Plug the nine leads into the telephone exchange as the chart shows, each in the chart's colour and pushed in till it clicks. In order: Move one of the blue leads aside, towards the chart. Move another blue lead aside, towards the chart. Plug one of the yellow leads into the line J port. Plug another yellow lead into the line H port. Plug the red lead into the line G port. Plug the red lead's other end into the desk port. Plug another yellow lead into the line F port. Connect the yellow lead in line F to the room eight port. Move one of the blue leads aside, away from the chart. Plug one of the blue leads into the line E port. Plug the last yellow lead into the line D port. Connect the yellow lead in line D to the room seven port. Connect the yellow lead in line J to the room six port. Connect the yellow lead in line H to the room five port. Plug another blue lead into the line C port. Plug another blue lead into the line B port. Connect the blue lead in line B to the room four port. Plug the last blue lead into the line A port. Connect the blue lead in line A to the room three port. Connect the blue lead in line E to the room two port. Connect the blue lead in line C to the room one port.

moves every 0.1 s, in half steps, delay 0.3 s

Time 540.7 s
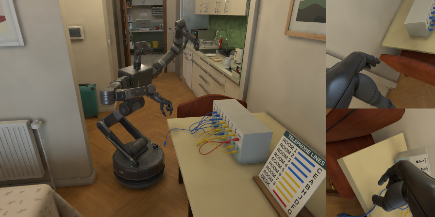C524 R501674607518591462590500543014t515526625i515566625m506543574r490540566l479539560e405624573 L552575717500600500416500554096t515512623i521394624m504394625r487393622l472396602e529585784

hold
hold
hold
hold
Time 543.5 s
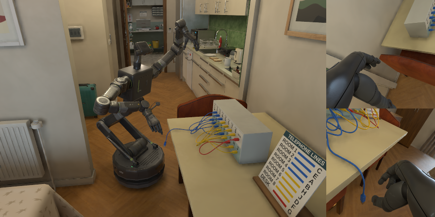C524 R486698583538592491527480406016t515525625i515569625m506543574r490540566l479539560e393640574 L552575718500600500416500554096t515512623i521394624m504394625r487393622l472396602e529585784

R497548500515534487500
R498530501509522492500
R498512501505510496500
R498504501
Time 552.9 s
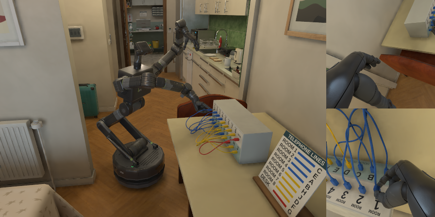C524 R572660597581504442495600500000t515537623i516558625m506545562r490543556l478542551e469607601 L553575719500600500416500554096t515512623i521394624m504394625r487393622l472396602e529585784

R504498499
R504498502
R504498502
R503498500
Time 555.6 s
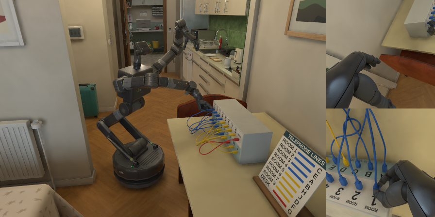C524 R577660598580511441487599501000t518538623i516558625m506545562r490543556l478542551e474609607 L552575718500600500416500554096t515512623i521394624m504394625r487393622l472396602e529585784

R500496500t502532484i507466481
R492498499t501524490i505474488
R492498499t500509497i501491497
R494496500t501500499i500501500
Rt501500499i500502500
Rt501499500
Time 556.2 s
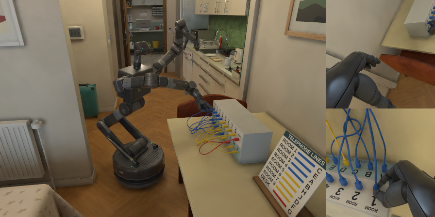C524 R577660598581511442487599501000t518538623i516558625m506545562r490543556l478542551e474609606 L553576719500600500416500554096t515512623i521394624m504394625r487393622l472396602e529585784

Rt500499500i500501500
Rt500494500i500505500m500500502r500499501l500499501
Rt498493501i499507500r500500503l500500503
Rt498493501i500505500m500499507r500499504l500499504
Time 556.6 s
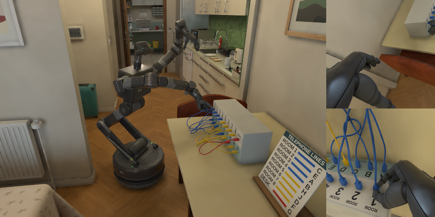C524 R577660599581511442487599501003t518536623i516561625m506545562r490543556l478542551e473609605 L553575719500600500416500554096t515512623i521394624m504394625r487393622l472396602e529585784

Rt498496501i500501500m500499508r500499503l501497504
Rr500497504l501498505
Rt499499500m500501503r500498504
R493498501i499500500m500500502r500498503
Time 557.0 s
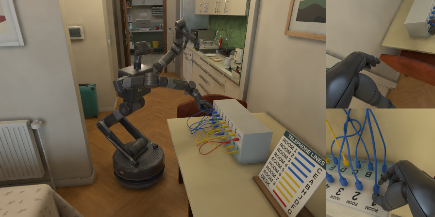C524 R576660598581511442487599501012t517529624i515567625m506544567r490542560l478541554e473609605 L553575719500600500416500554096t515512623i521394624m504394625r487393622l472396602e529585784

R482496510r500500502l500500502
R466492519r500500502
R436484523500496500500m500500502
R409476520500492500500r500501501e441458456
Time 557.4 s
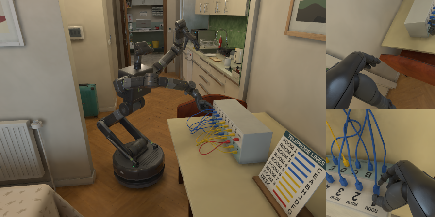C524 R576660599581511442487599501013t516527624i515567625m507544572r490539564l479539558e473608605 L553575719500600500416500554096t515512623i521394624m504394625r487393622l472396602e529585784

R393472504500488500500e420456447
R390468489500484500500e404464440
R392470472500484500500e391476438
R399464455500486500500e384482444
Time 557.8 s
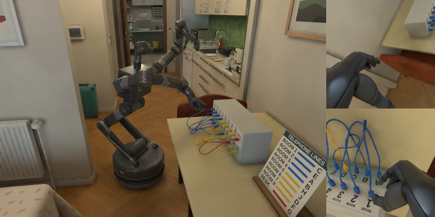C524 R561657603583511446487599500013t515527624i515567625m507544574r490540566l478539560e465602599 L553575719500600500416500554096t515512623i521394624m504394625r487393622l472396602e528584784

R410468438500490500500e382492451
R425470422500494500500
R436474407
R445476402
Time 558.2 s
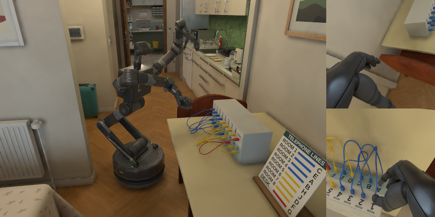C524 R539650597589511455487599499013t515527624i515567625m507544574r490540566l479539560e442596586 L553575718500600500416500554096t515512623i521394624m504394625r487393622l472396602e529585784

R448476400
R448474400e416538482
R447476401
R447476401
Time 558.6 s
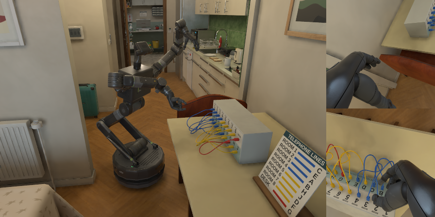C524 R526645577590511457487599498013t515527624i515567625m507544574r490540566l479539560e419599579 L553575718500600500416500554096t515512623i521394624m504394625r487393622l472396602e529585784

R448474402
R449476407
R456480421
R468484441
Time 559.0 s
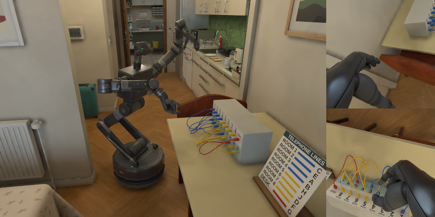C524 R515640555590511457487599499013t515527624i515567625m507544574r490540566l479539560e402607576 L552575718500600500416500554096t515512623i521394624m504394625r487393622l472396602e529585784

R482490470
hold
hold
R500498503
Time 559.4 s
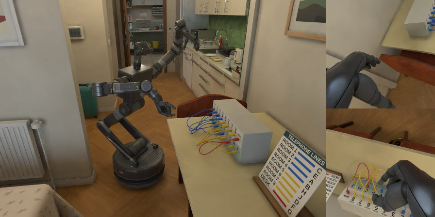C524 R507637540590511457488599498013t515527624i515567625m507544574r490540566l479539560e394612576 L552575718500600500416500554096t515512623i521394624m504394625r487393622l472396602e529585784

hold
hold
hold
R500498503
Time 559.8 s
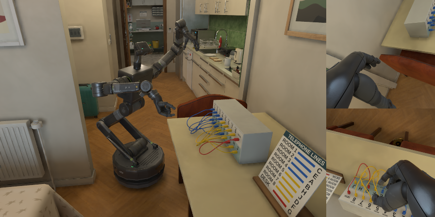C524 R507637539590511457487599498013t515527624i515567625m507544574r490540566l479539560e393612576 L553575718500600500416500554096t515512623i521394624m504394625r487393622l472396602e529585784

hold
hold
hold
hold
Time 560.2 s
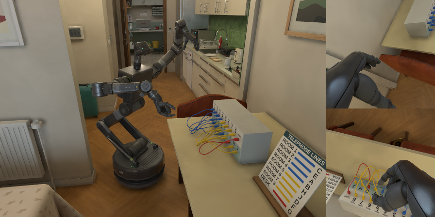C524 R507637540589511457487599498013t515527624i515567625m507544574r490540566l479539560e393612576 L553575718500600500416500554096t515512623i521394624m504394625r487393622l472396602e529585784

hold
hold
hold
hold
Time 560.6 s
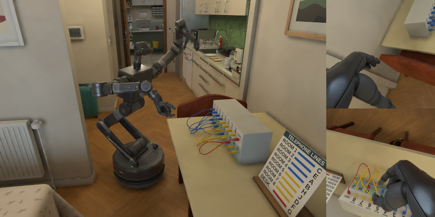C524 R507637540589511457487599498013t515527624i515567625m507544574r490540566l479539560e393612576 L553575718500600500416500554096t515512623i521394624m504394625r487393622l472396602e529585784

done
